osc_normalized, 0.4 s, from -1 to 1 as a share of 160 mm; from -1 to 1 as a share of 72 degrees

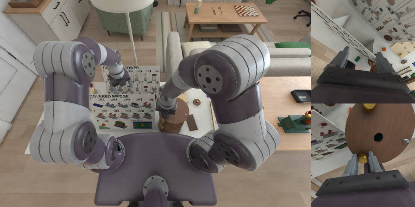R 270 -50 1005, 0 0 -100, -25 -97 0, 33. L 417 184 1036, -1 0 -100, 53 -85 0, 80. Base. Head 0 62. Camera 6 1 1630, 47 0 -88, 0 -100 0

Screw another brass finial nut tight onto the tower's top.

[0.000, -0.001, 0.002, 0.000, -0.003, 0.424, 0.29, 0.000, 0.000, 0.000, 0.000, 0.000, 0.000, -0.70, 0.000, 0.000, 0.000, 0.000, 0.000]
